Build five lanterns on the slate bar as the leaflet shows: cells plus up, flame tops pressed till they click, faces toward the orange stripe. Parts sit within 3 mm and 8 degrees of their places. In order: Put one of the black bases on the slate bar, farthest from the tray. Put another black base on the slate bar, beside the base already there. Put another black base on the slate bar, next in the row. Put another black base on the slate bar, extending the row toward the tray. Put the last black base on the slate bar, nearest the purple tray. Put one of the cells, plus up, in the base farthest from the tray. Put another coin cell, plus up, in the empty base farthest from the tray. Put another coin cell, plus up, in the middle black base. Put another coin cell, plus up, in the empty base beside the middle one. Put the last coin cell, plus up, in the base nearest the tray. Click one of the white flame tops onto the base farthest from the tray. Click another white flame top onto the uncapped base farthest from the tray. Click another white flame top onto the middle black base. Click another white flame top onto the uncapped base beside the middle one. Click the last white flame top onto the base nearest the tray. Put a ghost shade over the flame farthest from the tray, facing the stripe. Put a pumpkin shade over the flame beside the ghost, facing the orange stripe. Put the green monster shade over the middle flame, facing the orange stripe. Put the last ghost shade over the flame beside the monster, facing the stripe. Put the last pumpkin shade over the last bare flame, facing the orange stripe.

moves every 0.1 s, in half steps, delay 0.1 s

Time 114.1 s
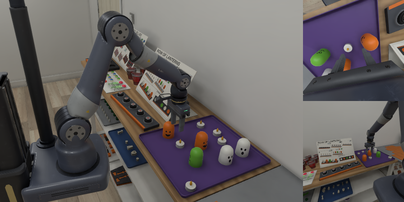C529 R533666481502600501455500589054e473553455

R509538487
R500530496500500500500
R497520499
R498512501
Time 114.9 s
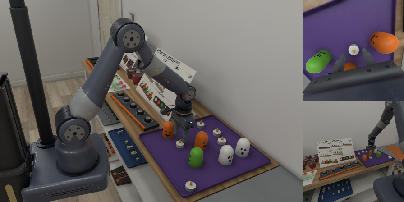C529 R536676478501600499454501589054e481558456

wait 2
R500512500
R501528502
R500536500
R499536498
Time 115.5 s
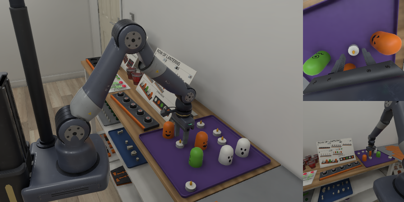C529 R537679478501600499454501589054e483559457

R499526498
R499516498
R499506498
hold
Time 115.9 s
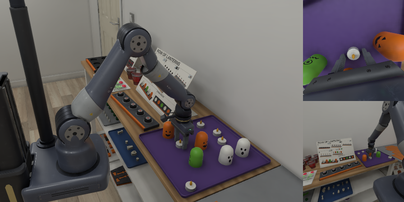C529 R537685478501600500454501589054e486562458

R499500498500500500474
hold
hold
hold
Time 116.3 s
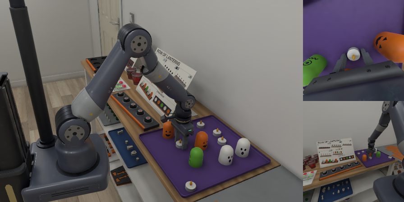C529 R537686478501600499454501589039e487562458

hold
hold
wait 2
R497482499
R498462501
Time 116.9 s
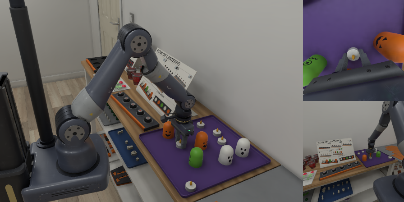C529 R537685478501600499454501589037e486562458

R495438504
R491420513
R476418532
R461428552
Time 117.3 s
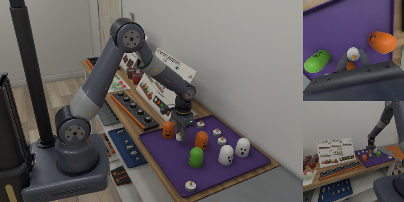C529 R536673479501600499454501589037e479557456

R451446568500498500500
R444464576
R438480579501498502500
R439490581
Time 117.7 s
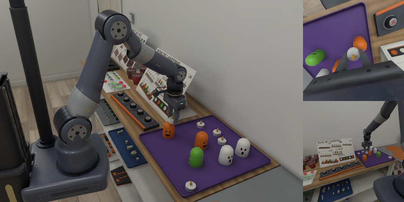C529 R526661493501600499454502589037e469552459

R439496581502498499500
R438498582502496499500
R437498584
R438500584501498502500
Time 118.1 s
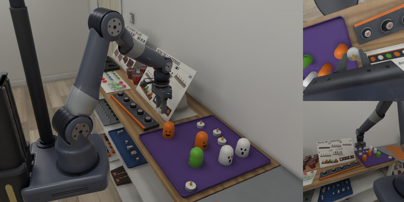C529 R513660512502600499452501588037e463552465

R441500580501498502500
R439500581
R438498582502498499500
R439498581
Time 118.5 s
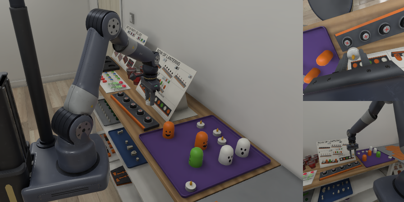C529 R500660530501600499451501587037e459554474

R439500581501498502500
R439502581501498502500
R439502581
R438504582500496500500
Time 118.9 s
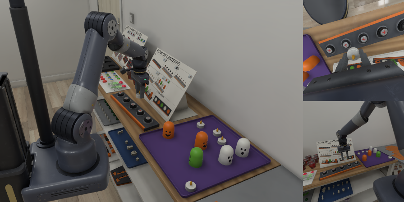C529 R486660549501600500450501587037e455558484

R439506581
R439508581503498501500
R439510581503498501500
R438514579
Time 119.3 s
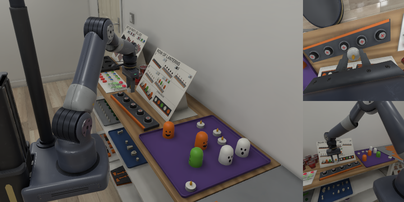C529 R471662569501600500448501585037e449568498

R443520575
R450524567
R462526550
R474526533
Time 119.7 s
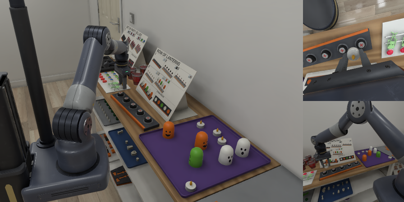C529 R461666584501600500448501585037e446576507

R486522516
R494518505
R499512498500498500500
R499510498
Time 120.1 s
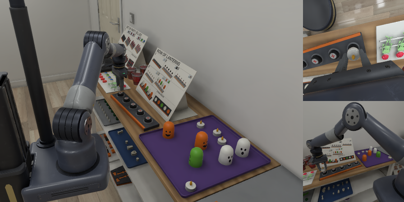C529 R457671589501600500448501585037e444581511

hold
hold
hold
R501498497
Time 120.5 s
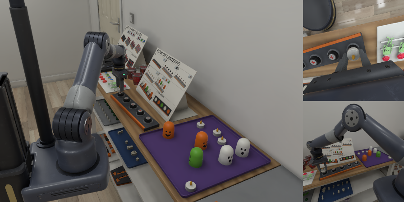C529 R457672589501600500447501585037e444582512

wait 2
R501510497
R503522496
R503522496500502500500
R502516499
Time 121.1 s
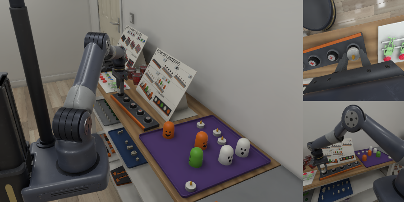C529 R458676589501600500447501585037e445584513

R502516499
R501520497
R501522497
R500528496
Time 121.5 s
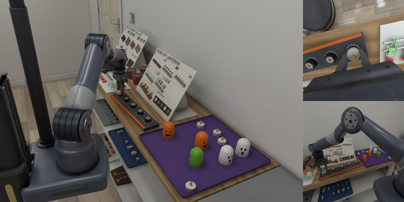C529 R458678589501600500448500585037e445584513

R501528497
R500526496
R500520496
R500512496
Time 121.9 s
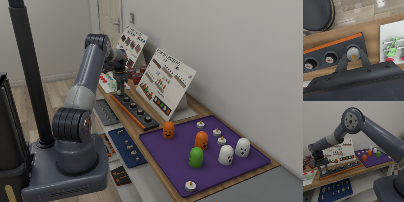C529 R458678589501600501448500585037e445585513

R500504496
R500498496
hold
hold
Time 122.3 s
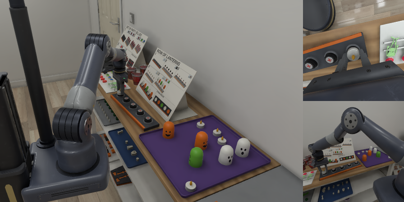C529 R458678589501600500448501585037e445584513

hold
R499498498500500500510
hold
hold
hold
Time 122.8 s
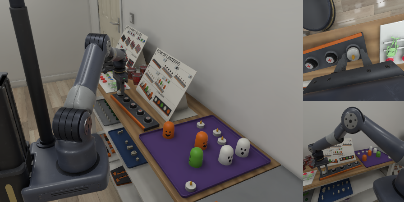C529 R458678589501600500448501585046e445584513

hold
hold
R501482497
R503464496
R509444491
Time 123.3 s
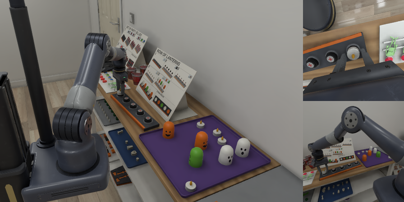C529 R458675589501600500448501585047e445584513

R520438481
R543448461500498500500
R563466442
R574482433
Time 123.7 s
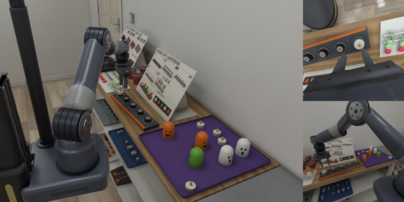C529 R467664581501600500447501585047e448574505

R577494429500498500500
R575498426
R574498424500498500507
R574498424
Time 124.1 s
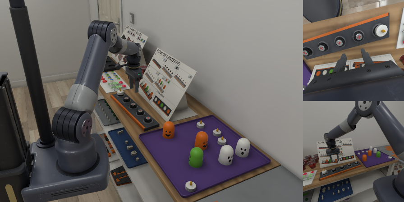C529 R483663565501600500446500584049e456566495

R572498425
R572498425497498499500
R574498424
R571498423500498500500
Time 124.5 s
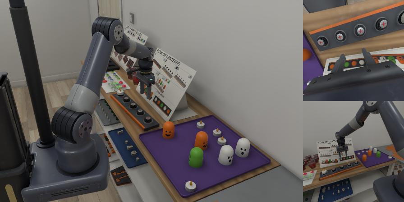C529 R497663551501600500445501583054e460563489

R571498423500498500500
R572498425
R574500424499498498500
R575498426
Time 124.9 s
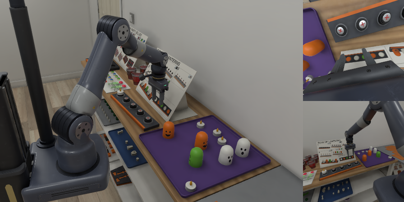C529 R515663532501600500444501583054e468560478

R575498426500498500500
R576500427500498500500
R578500428499498498500
R581502429499498498500
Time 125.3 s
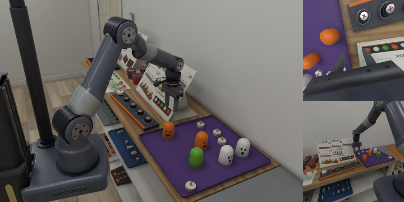C529 R530663519501600500442501582054e474560473

R581502434
R582504435500498500500
R584504439
R585506441499498498500
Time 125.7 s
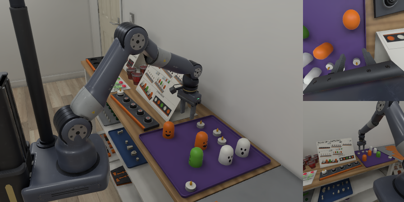C529 R550664503501600500441501581054e486565467

R586508444499498498500
R590510447500498500500
R592514451500498500500
R585518456
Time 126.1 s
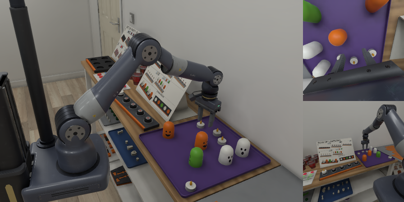C529 R568666493500600500440501580054e495572464

R580522463
R562524472
R544526481
R522522491
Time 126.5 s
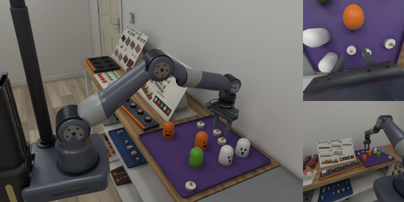C529 R583671485500600499440501580054e506585461

R509518496
R503512496
R499510498
hold
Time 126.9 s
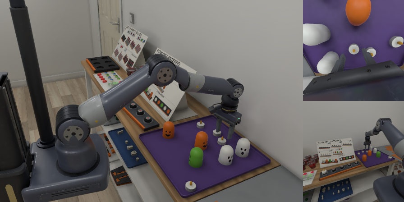C529 R586675484501600499440501580054e509589461

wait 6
R497498499
hold
hold
hold
R500512500
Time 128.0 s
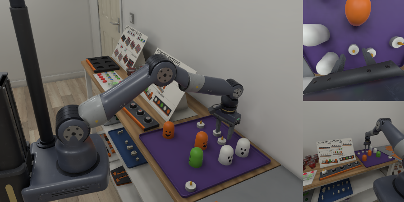C529 R585675485501600499440501580054e509589461

R500526500
R500536500
R497536499
R497528499
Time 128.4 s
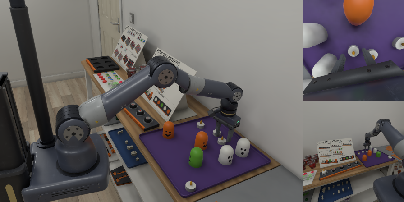C529 R586680485501600499440501580054e510592461

R499514498
R499506498
hold
hold
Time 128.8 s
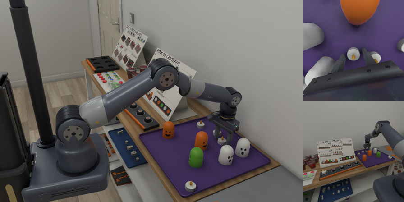C529 R586685485501600499440501580054e511594462

R497498499500500500474
hold
hold
R499498498
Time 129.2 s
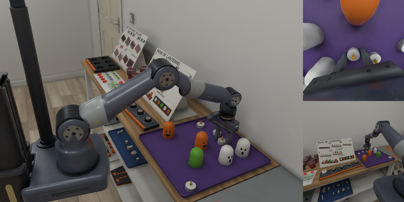C529 R586685485501600499440501580038e511594462

hold
hold
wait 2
R497482499
R492464502
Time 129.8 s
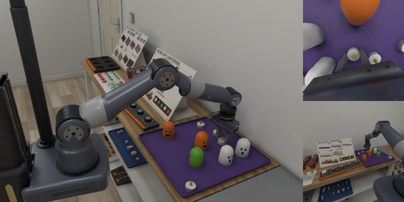C529 R586685485501600499440501580037e511593462

R470450508
R447442515
R426448523
R412460530500502500500
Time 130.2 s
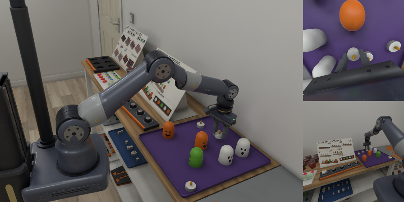C529 R580675487501600499440501580037e506584462

R408472539
R407478543
R408482545501502502500
R408484549
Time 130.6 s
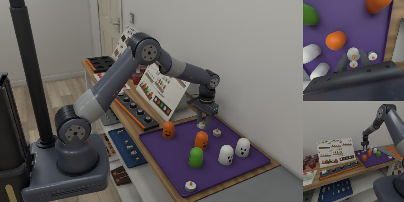C529 R558669496501600499441501580037e490568465

R410488553500502500500
R412492556500504500500
R415494559
R419496562501502502500
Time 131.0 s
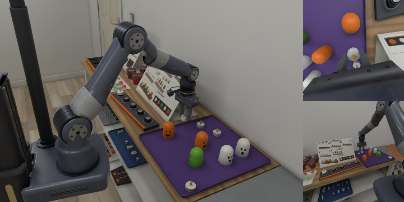C529 R539667509502600499442502582037e479561470

R418496565
R421496565501502502500
R422498567
R422498569502502499500
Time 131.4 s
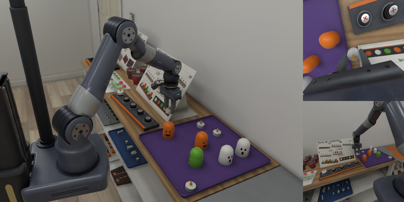C529 R524666521501600499443501582037e473560474

R424500568502504499500
R424500568
R425500570501502502500
R425500570
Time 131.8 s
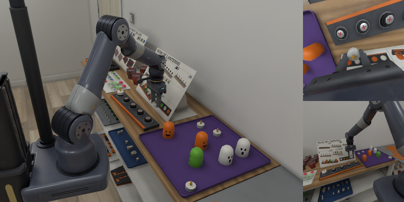C529 R505666539502600500445501584037e464561483

R424502568500502500500
R422502567
R423504566501502502500
R422506565
